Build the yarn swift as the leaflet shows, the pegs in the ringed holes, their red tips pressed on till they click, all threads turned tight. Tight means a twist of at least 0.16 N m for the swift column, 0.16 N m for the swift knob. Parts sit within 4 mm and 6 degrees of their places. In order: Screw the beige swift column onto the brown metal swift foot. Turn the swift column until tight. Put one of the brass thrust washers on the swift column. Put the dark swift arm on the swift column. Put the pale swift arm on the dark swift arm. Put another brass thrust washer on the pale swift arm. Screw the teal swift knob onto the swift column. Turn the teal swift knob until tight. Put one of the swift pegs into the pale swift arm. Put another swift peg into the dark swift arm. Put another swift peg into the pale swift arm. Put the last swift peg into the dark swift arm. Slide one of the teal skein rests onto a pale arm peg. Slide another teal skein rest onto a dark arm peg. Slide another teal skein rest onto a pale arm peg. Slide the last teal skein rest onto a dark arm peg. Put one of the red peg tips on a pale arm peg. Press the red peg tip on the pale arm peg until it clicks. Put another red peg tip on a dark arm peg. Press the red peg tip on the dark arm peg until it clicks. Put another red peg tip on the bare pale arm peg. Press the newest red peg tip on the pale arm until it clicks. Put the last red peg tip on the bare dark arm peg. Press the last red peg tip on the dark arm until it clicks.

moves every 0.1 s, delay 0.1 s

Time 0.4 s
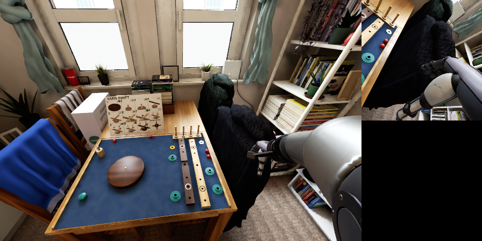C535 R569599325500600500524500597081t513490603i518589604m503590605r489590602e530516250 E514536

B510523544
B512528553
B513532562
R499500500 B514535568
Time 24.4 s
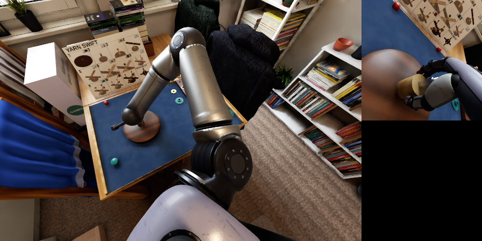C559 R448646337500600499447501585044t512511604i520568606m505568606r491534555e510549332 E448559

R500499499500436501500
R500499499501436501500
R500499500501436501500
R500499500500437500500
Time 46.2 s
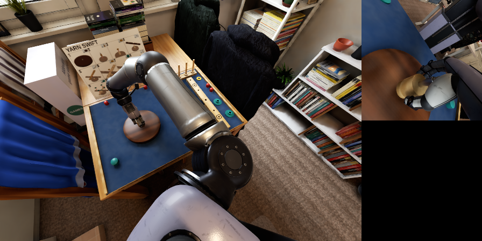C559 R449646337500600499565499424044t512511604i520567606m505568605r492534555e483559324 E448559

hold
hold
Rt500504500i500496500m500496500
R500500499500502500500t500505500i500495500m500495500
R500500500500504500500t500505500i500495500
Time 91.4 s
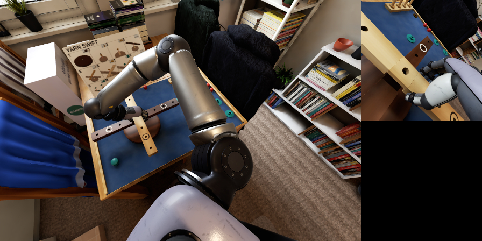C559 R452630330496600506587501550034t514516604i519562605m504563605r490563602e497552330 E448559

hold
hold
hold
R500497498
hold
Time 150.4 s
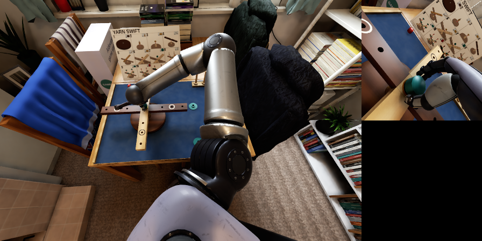C559 R455633351501600499462501592041t513513604i520566605m505566606r492534555e532555335 E448559

R500499500501446501500e542514494
R499499500500459501500
R499499500500476500500
hold
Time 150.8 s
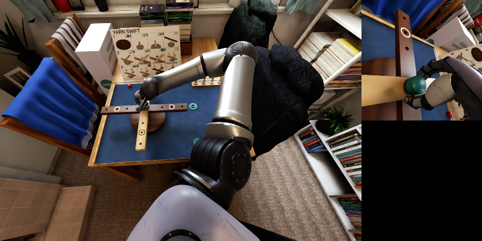C559 R455633351500600500418500557041t513513604i520566605m505566606r492534555e543558333 E448559

hold
hold
hold
R500500500500501500500t500505500i500495500m500495500
R499500500500502500500
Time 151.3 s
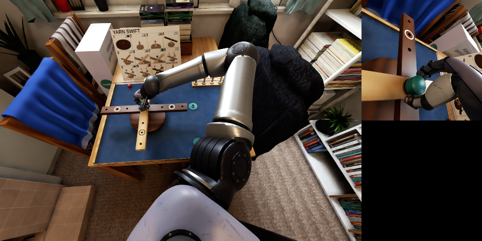C559 R455633351500600500417500556039t513513605i520565605m505565606r492534555e543558333 E448559

R499500499500504500500t500505500i500495500m500495500
R499500499500505500500t500504500i500495500m500494500
R500500499500508500500t500504500i500495500m500494500
R500500499501514500500t500499500i500494500m500494500
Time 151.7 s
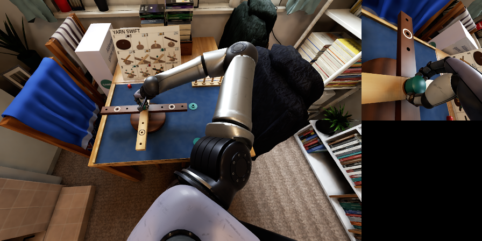C559 R455633351500600499421500561028t512518605i520559606m505558606r492534555e542558333 E448559

R500500499500531500500t500503499i500498499m500499499
R499500499500548500500t501509498i500496499m500497498r500500499
R500500499500560500500t502515497i499495498m500495497r500500497e454490506
R499499499501563500500t503515497i499493499m500494498
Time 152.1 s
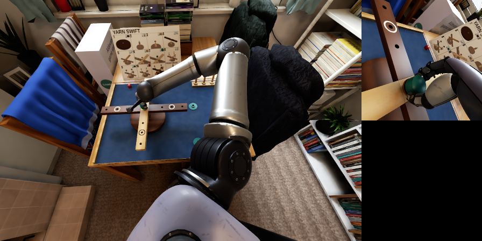C559 R455633351500600499461501592027t511519604i520558605m505557605r492534554e532555335 E448559

R499499499501564500500t503515497i499493498m500493498
R499499499501565499500r500500498
R499499499500565499500i499493498r500500498
R499498499500565499500r500500498
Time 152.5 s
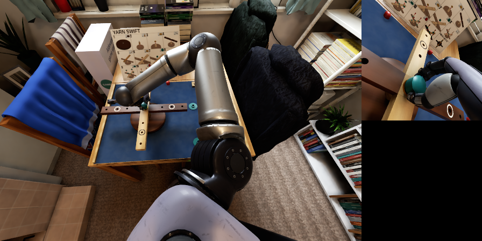C559 R455633351500600499549501587026t511519604i520557605m505556605r492534551e512554335 E448559

R499498499500564500500
R499499500500564500500t504515497r500500498e467516495
R499499500500565500500
R499499500500565500500t505516497r500501498
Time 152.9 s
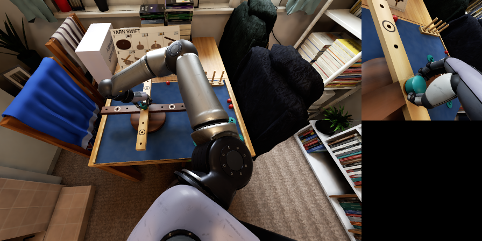C559 R455633351499600500594501534026t511519604i520557605m505557605r492534549e500559333 E448559

R499499500500565500500
R499498500500564500500
R499498500500565500500
R500499500500565500500t506515496r500501499
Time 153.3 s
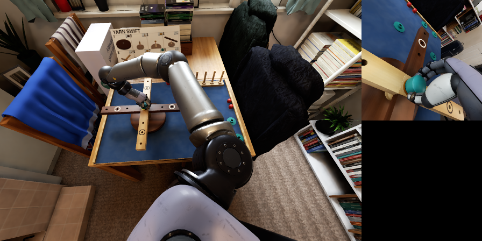C559 R455633351500600500590500456026t512520605i520558605m505557605r492535548e496565332 E448559

R500499501500565500500
R501499501500565500500
R501498501500565501500
R501498500499562501500
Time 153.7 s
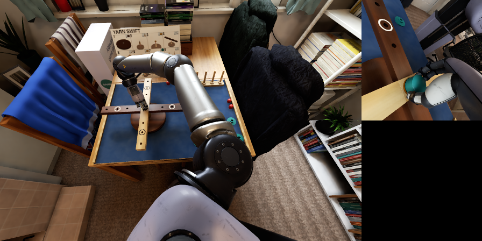C559 R455633351500600501530501405026t513520604i520558605m505557605r492536547e504568335 E448559

R501498500499546501500
R501498500499529501500
R501498499500517500500
R501498499500513500500t503514497i498491498
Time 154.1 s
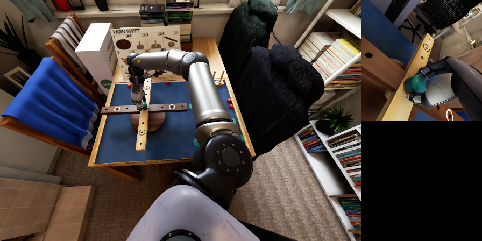C559 R455633351500600500485500401026t513520604i520558605m505557605r492536547e514567336 E448559

R501498499500511501500
R501498499500510501500
R501498500500507501500
hold
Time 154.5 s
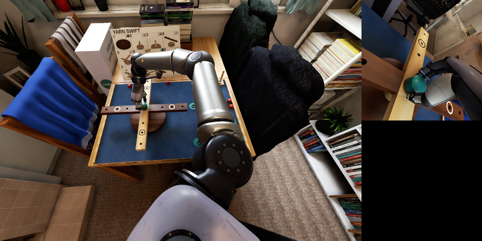C559 R455633351500600499473499404026t513519605i519558605m505557605r492536547e517567337 E448559

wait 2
Rt501507499i500496499m500497499
R501498499501498501500t501500500i500499500m500499500
R501498499501494501500t500499500i500502500m500502500
R501499499500487500500t500497500i500503500m500503500
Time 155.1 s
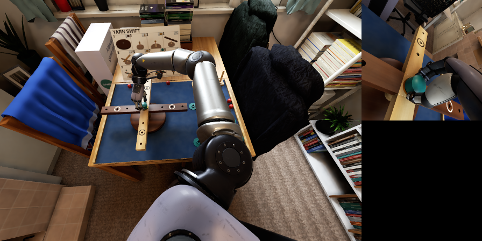C559 R455633351500600500474500403028t513518605i520559606m505557606r492536547e517567337 E448559

R501499500500471500500t500497500i500504500m500504500
R500499500500455500500t500494500i500506500m500507500r500499502
R499499499500445500500t500496500m500507499r500499504
R499499498500441500500i500503500r500499504
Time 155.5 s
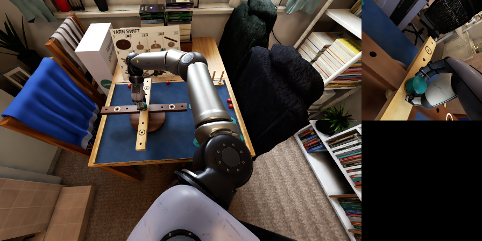C559 R455633351500600500514500401037t513514605i520564606m505564606r492535548e505568335 E448559

R500499498501441500500m500501500r500499505
R500499499501441500500r500499505
R500498499500441500500
R500498499500440500500
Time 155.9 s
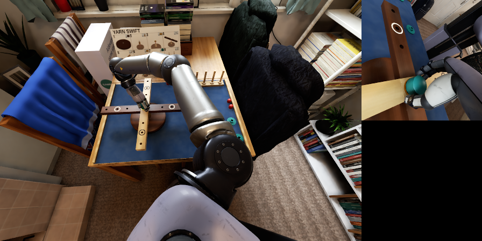C559 R455633351500600500577500437041t513513605i520566606m505566605r492534554e496566332 E448559

R500499499500440500500
R500499499500441500500
R500499499500441500500e514486503
R500499499501441500500
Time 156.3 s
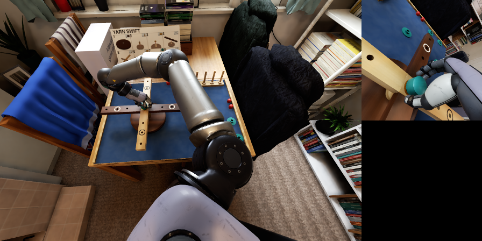C559 R455633351500600499599500516041t513512605i520566606m505566606r492534555e498560332 E448559

R500499498501441500500
R500499498500441500500
R500499498500441500500
R500499499500441500500
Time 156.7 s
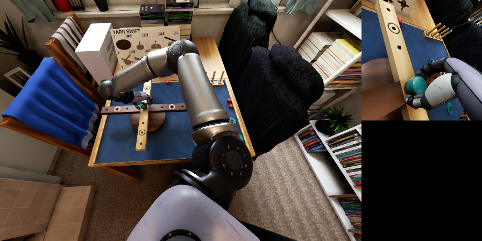C559 R455633351500600500561500579041t513512605i520566606m505566606r492534555e508555334 E448559

R500499499500441500500
R500499498500441500500e549501504
R500499498500441500500
R500499498500443501500
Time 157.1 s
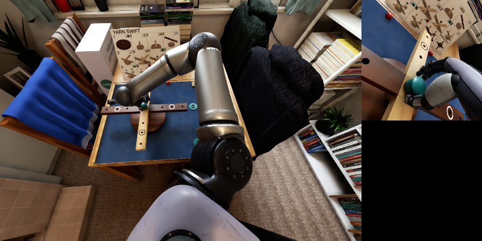C559 R455633351500600499500501600041t513512605i520566606m505566606r492534555e524554335 E448559

R500498499501450501500
R500498499501460501500
R499499499501476500500
hold
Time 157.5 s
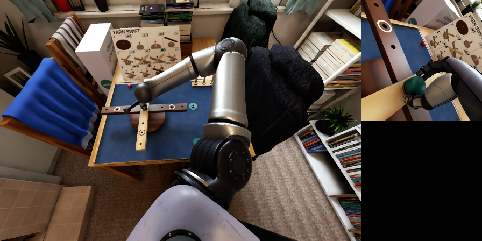C559 R455633351499600500444500583041t513512605i520566606m505566606r492534555e537557334 E448559

hold
R500499500
hold
Rt500504500i500495500m501495500
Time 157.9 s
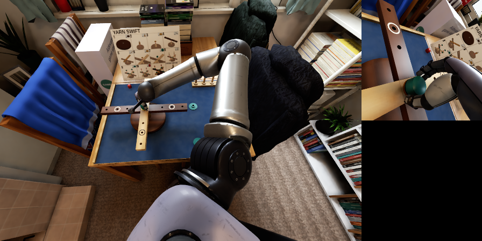C559 R455633351500600500440500580041t513512605i520566606m505566606r492534555e538557334 E448559

R500499499500501500500t500505500
R500500499500502500500t500505500i500494500m500494500
R499500499500503500500t500505500i500494500m500494500
R499500499500505500500t500505500i500494500m500494500
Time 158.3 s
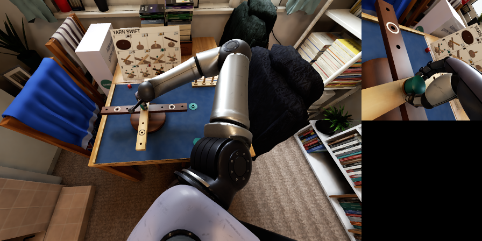C559 R455633351500600500441500581031t513517605i520560606m505560606r492534555e537557334 E448559

R500499499500508500500t500502500i500494500m500494500
R500499499500511500500t501507499i500497499m500497499
R500499499500499500500t502517496i499493498m499493497r500501498
Rt503527491i498488496m499489495r500500497
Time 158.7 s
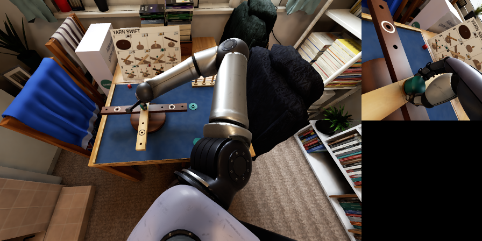C559 R455633351500600500449500586027t512518605i520557606m505557606r492534555e536557334 E448559

R500499499t504528490i498487495m499488494
Rt504528490i498485495m500487494r500500498
Rt503527490m500487495r500500498
Rr500500498
R499498499500501500500r500500498
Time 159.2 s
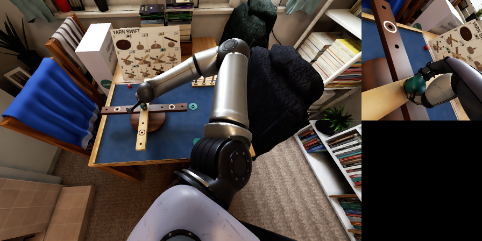C559 R455633351500600500445500583024t513520604i520557605m505556605r492534551e537557334 E448559

R499499499500503500500
R499499499500507500500r500500498
R499499499500510500500
R499498499500511500500
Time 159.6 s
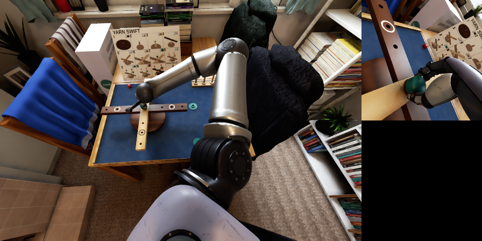C559 R455633351499600500451500587024t511520604i520557605m505557605r492534549e535556334 E448559

R499498499500509500500r500501499
R499498499500506500500
hold
hold
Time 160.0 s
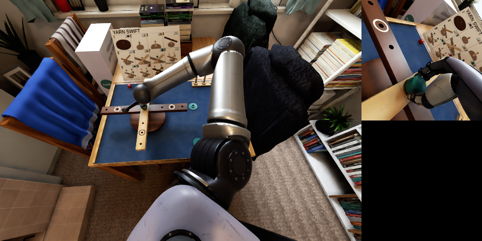C559 R455633351499600500459500591024t511520604i520557605m505557605r492535548e533556334 E448559

Rt506528491r499501499
hold
hold
R499499499500501500500
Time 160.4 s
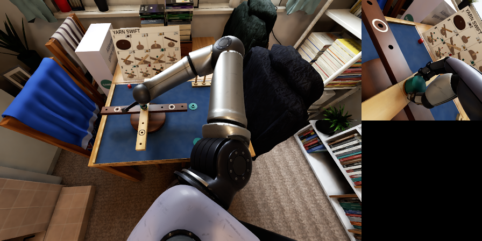C559 R455633351499600500458500591025t512520605i520557605m505556605r491536547e533556334 E448559

R499499499500503500500
R499499499500506500500
R499499499500510500500
R499499499501511500500
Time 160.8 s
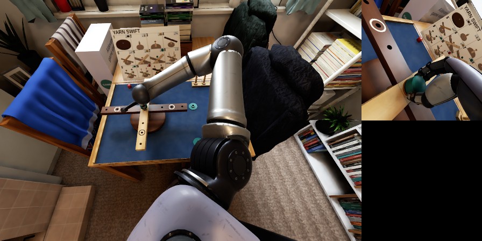C559 R455633351499600500465500594025t512520605i520557605m505556605r491536547e531555335 E448559

R499499499501510500500
hold
hold
hold
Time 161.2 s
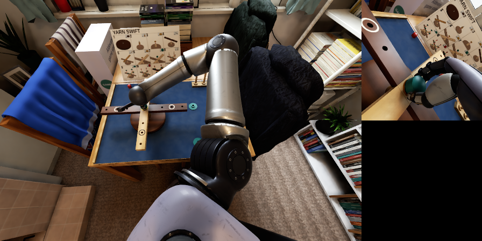C559 R455633351499600500473499596024t512520605i520557605m505556605r491536547e529554335 E448559

R499499500500502500500t506528490
R499499500500504500500
R499499499500508500500
R499499499500510500500
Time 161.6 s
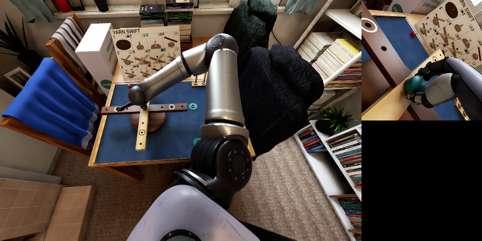C559 R455633351499600500477500597024t512520605i520557605m505556605r491536547e527554335 E448559

R499499499500510500500
R499499499500509500500
hold
hold
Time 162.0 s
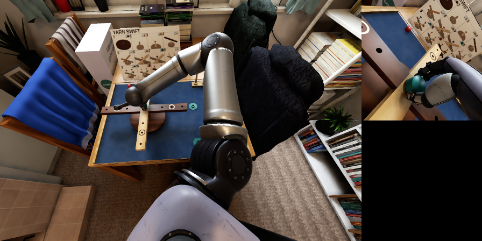C559 R455633351499600500488500599024t512520605i520557605m505556605r491536547e524554335 E448559

hold
Rt505522493i498488497m500490496
R499499500500498500500t502508498i499496499m500497499
R499499500500494500500t500499500i500501500m500501500
R499499499500487500500t500498500i500502500m500502500
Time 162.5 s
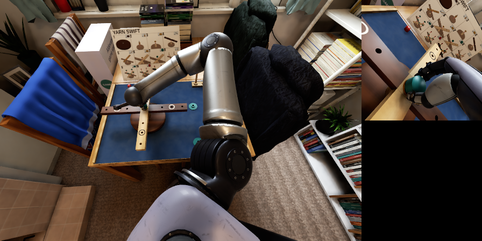C559 R455633351499600500485500599027t512518605i520558605m504557605r491536547e525554335 E448559

R499499499500474500500t500497500i500503500m500503500e525506499
R500499499500462499500t500497500i500504500m500504500
R501499499500454500500t500494500i500507500m500508500r500499504
R501499499500452500500t500496500i500505500m501506500
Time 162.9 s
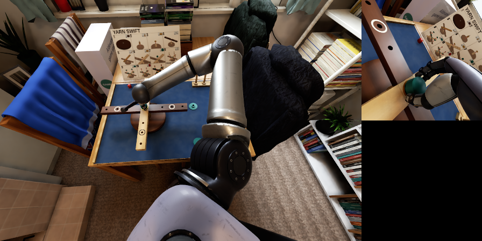C559 R455633351500600500447500585036t512514605i520562605m504562606r491536548e536556334 E448559

R500500499501456500500t500498500r500499504e529509495
R499499499501463500500r501499505
R499499499501477501500t500501500
R500499500500489501500
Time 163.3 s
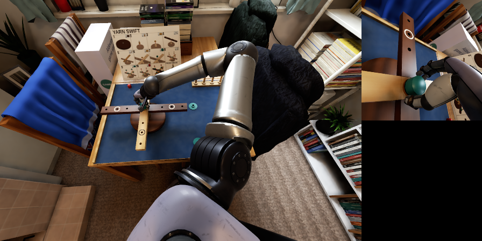C559 R454633351500600500414500551041t512512605i520565605m505566605r492534554e543558333 E448559

R500500499500497500500r500500502
R500500499
hold
Rt500505500i500495500m500495500
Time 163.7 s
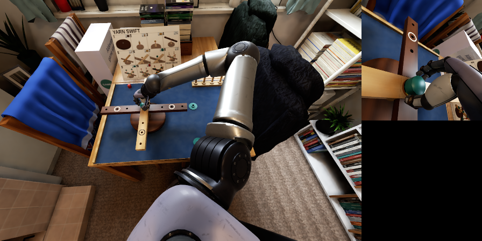C559 R455633351499600500413499549041t512513605i520565605m505566605r492534556e543558333 E448559

R500499499500501500500t500506500
R500499499500502500500i500495500m500495500
R500499499500504500500t500505500i500494500m500494500
R499499499500505500500t500501500i500495500m500494500
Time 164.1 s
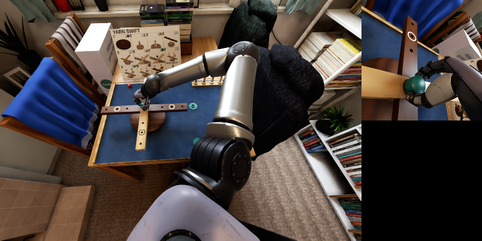C559 R455633351499600500414499551030t512518605i520560606m505560606r492534556e543558333 E448559

R499500498500508500500i500499500m500494500
R500500498500513500500t501507498i499497499m500498499
R500500498500524500500t502519495i499493498m500494497r500500498
R500499499500536500500t503527491i498487496m499489495
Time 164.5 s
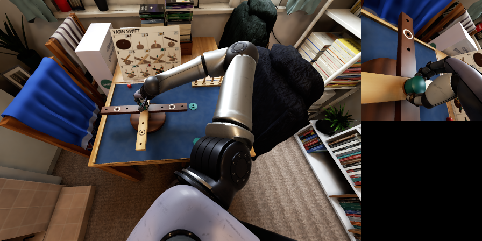C559 R455633351500600500427500569026t511520604i520558605m506558605r492534555e541558333 E448559

R499499499500543500500t503523493i499488497r500500497
R499499499500546500500t504524492i498487496m499488495e464491505
R499498499500546500500t505526491i498486496r500500498
R499498499500546500500i498487496r500500498
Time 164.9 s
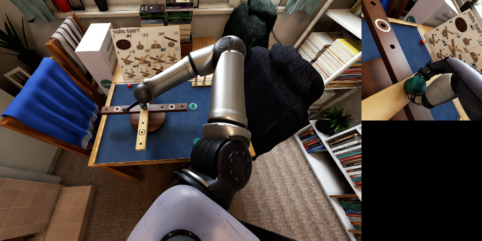C559 R455633351499600500469500595025t511520604i520558605m504557605r492534552e530555335 E448559

R499498499500543500500r500500498
R499498499501538500500e467499500
R499498499500529500500r500500498
R499498499500520500500
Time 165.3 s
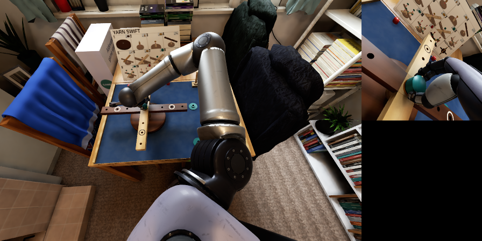C559 R455634351499600500517500599024t511521604i520558605m504557605r492534550e518554335 E448559

R499498499500514500500
R499498499500512500500r500501498
R499498499500512500500
R499498500500512500500
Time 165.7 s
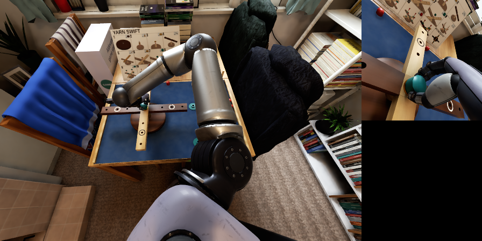C559 R455634351499600500533500594024t510521604i520558605m504557605r492535548e514554334 E448559

R499498499500512500500
R500498499500512500500t507525491i498486496r500501499
R500498499500512500500
R500498499500512500500
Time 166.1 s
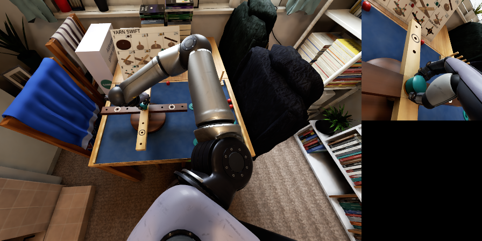C559 R455634351500600501548500587024t510521604i521557605m505557605r492536547e511554334 E448559

R500499499500500500500
hold
Rt509525491
hold
